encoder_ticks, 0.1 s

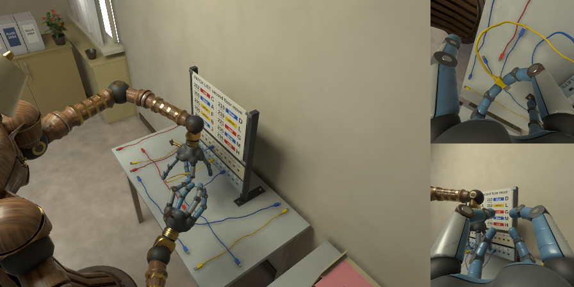R joints 74 70 -122 134 96 44 86, 620 -106 1167, 73 55 41, 66 -39 -64, 50, tips 0 -35 179, 35 0 179, 0 35 179, -35 0 179. L joints 36 91 -95 95 102 -86 -41, 669 122 989, -19 -8 -98, 13 99 -11, 9, tips 0 15 161, 117 0 177, 0 -14 161, -115 0 177. Torso joints 326. Base. Camera 358 -826 2049, 33 68 -65, 91 -42 2
2886,2840,658,3569,3140,2546,3032,50,0,-35,179,35,0,179,0,35,179,-35,0,179,2461,3083,963,3125,3209,1065,1583,9,0,15,161,117,0,177,0,-14,161,-115,0,177,326,0,0,2048

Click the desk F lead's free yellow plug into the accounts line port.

2828,2789,628,3557,3155,2555,2959,50,0,-35,179,35,0,179,0,35,178,-35,0,179,2507,3136,944,3198,3160,1088,1791,0,0,8,156,116,0,177,0,-3,153,-115,0,177,327,0,0,2048
